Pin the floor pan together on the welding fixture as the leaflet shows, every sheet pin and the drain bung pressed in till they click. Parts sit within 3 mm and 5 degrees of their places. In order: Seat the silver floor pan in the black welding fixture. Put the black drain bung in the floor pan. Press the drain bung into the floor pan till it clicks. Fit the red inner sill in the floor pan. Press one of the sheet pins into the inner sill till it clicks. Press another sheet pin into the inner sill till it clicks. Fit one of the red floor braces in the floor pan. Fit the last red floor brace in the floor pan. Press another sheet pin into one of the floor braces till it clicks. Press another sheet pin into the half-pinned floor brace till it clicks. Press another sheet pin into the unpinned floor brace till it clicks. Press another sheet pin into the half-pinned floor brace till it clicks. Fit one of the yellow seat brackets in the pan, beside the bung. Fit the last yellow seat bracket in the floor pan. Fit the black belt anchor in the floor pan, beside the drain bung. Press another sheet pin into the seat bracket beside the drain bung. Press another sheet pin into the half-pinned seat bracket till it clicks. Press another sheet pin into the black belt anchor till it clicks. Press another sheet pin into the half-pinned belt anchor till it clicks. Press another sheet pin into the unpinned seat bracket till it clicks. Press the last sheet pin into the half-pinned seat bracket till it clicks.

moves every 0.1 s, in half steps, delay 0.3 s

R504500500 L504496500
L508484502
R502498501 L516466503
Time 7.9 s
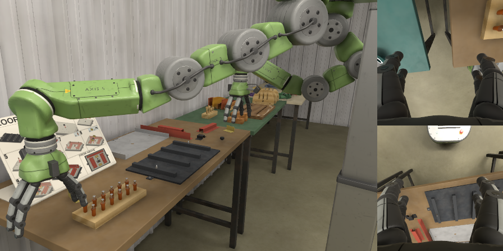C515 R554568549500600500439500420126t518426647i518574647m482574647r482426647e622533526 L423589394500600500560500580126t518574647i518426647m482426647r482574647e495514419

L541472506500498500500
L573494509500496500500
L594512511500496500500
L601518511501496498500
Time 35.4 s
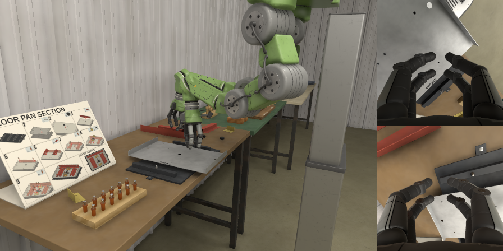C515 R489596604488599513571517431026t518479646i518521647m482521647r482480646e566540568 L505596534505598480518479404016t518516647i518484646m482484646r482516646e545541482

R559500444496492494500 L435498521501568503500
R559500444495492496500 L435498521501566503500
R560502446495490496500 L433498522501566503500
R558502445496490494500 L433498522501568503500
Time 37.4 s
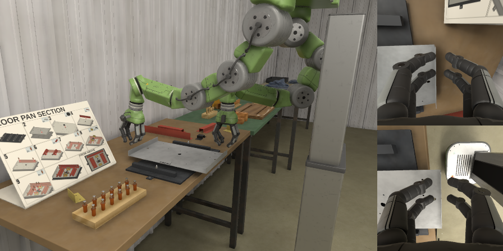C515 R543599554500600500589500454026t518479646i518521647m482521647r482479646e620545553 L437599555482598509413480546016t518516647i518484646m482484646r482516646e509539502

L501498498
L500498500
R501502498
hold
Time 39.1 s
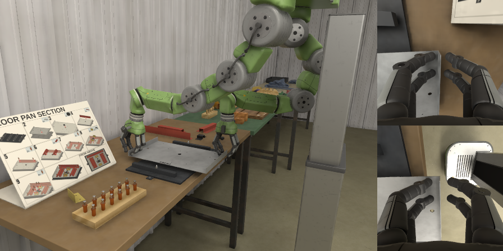C515 R543611554500600500589500454026t518479646i518521647m482521647r482479646e620550553 L437610555482598510413479545016t518516647i518484646m482484646r482516646e510541502

Rt500504500i500495500m500495500 Lt500495500i500504500
Rt500504500i500495500m500495500r500504500 L503498499t500495500i500504500m500504500r500495500
Rt500504500i500495500m500495500r500504500 Lt500495500i500504500m500504500r500495500
Rt500504500i500495500m500495500r500504500 Lt500495500i500504500m500504500r500495500
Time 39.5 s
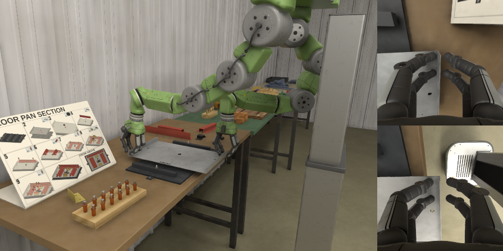C515 R543611554500600500589500454020t518482646i518518647m482518647r482482646e620550553 L437610555482598510413479545010t518513647i518486646m482486646r482513646e510541502

Rt500504500i500495500m500495500r500504500 Lt500495500i500505500m500504500r500495500
Rt500504500i500494500m500495500r500504500 Li500505500m500505500r500496500
Rt500504500i500494500m500495500r500504500 Lt500494498i500508497m500508497r500492497
Rt500504501i500494500m500495500r500504501 Lt500482490i500525485m500525486r500475485
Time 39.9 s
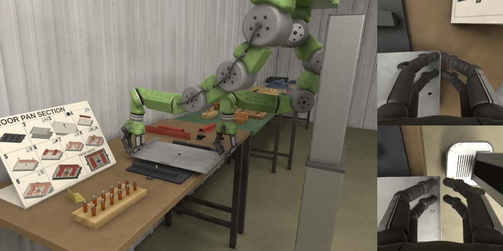C515 R543611554500600500589500454010t518487646i518513647m482512647r482486646e620550553 L437610555482598510413479545000t518507647i518490647m482490646r482508647e510541502

Rt500504500m500495499r500504500 Lt500472480i500539470m500539471r500462470
Rt500505500i500499499m500499499r500505500 Lt500469477i500542466m500542466r500458465
Rt500506497i500489495m500490496r500509496 Li500541468m500540468r500459466
Rt500518490i500472483m500473484r500525485
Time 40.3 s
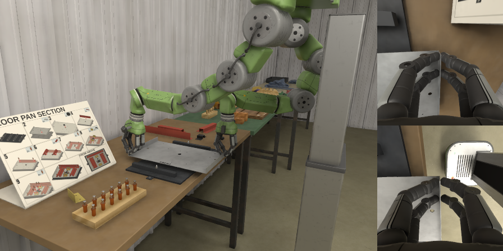C515 R543611554500600500589500454000t518491647i518507647m482508647r482490647e620550553 L437611555482598510413479545000t518505647i518493646m482493646r482505646e510541502

Rt500528481i500458468m500459469r500538471
Rt500530478i500455463m500456464r500541467
Ri500456464m500457465
R501496498t500529479
Rr500540468
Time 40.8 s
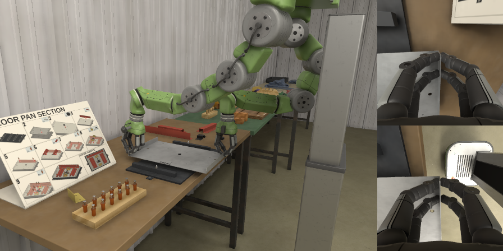C515 R543611554500600500589500454000t518495646i518505646m482505646r482494645e621550553 L437611555482598510413479545000t518504646i518494645m482494645r482504646e510541502

R501494498 L503494499
R501492498
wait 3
R501480498 L503478499
R501466498 L503464499
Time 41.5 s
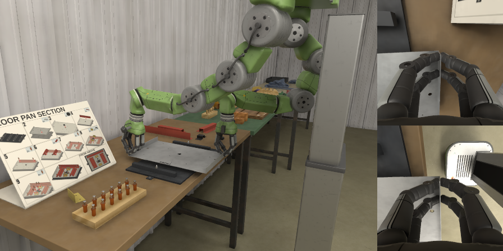C515 R543611554500600500589500454000t518495645i518505646m482505646r482494645e621550553 L437611555482598510413479545000t518504646i518494645m482494645r482504646e510541502

R501460498 L503458499
R503464497 L505460498
R503476499 L503472497
R501488498
